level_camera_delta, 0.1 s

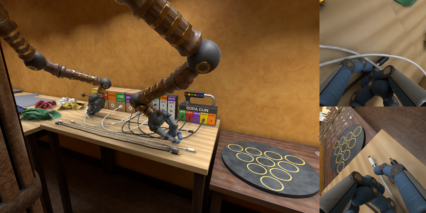R 93 376 708, 73 59 -34, -54 81 25, 0, tips 0 21 147, 17 0 178, 0 -25 105, -17 0 179. L -535 413 1193, -52 84 13, -82 -54 21, 0, tips 0 -21 146, 11 -2 175, 0 24 105, -6 -6 173. Base. Camera 429, 0 29 96, 100 -1 0

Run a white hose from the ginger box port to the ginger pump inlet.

R500500500t500506494i500500500m500500507r499500500 L479503503500495501500t500494493i484498489m500501507r514501491 B500500500
